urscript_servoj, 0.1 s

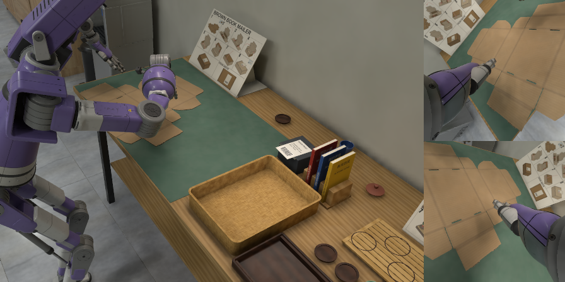R joints 98 4 -73 82 64 -83 14, 482 123 920, -16 -25 -95, 49 82 -30, 30, tips 55 104 75, 26 143 97, 4 153 102, -18 145 97. L joints -13 56 56 114 74 -89 -9, 294 495 919, -30 2 -95, -95 8 30, 29, tips 56 -104 74, 27 -141 100, 5 -154 102, -18 -145 97. Torso joints 420. Base. Camera 144 -1343 1894, 28 74 -60, 94 -33 4
servoj([1.7113, 0.0665, -1.2800, 1.4343, 1.1179, -1.4433, 0.2513]) # right
rq_move(176) # right
set_thumb([0.055, 0.104, 0.075]) # right
set_index([0.026, 0.143, 0.097]) # right
set_middle([0.004, 0.153, 0.102]) # right
set_ring([-0.018, 0.145, 0.097]) # right
servoj([-0.2317, 0.9813, 0.9698, 1.9933, 1.2860, -1.5591, -0.1558]) # left
rq_move(179) # left
set_thumb([0.056, -0.104, 0.074]) # left
set_index([0.027, -0.141, 0.100]) # left
set_middle([0.005, -0.154, 0.102]) # left
set_ring([-0.018, -0.145, 0.097]) # left
set_torso([0.420])
set_base([0.000, 0.000, 0.0000])

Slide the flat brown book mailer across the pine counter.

servoj([1.6334, 0.0731, -1.3175, 1.4125, 1.0468, -1.3557, 0.2333]) # right
rq_move(174) # right
set_ring([-0.017, 0.145, 0.097]) # right
servoj([-0.2333, 0.9248, 0.8650, 1.9721, 1.2091, -1.4375, -0.1963]) # left
set_thumb([0.056, -0.104, 0.075]) # left
set_index([0.026, -0.143, 0.097]) # left
set_ring([-0.018, -0.144, 0.098]) # left
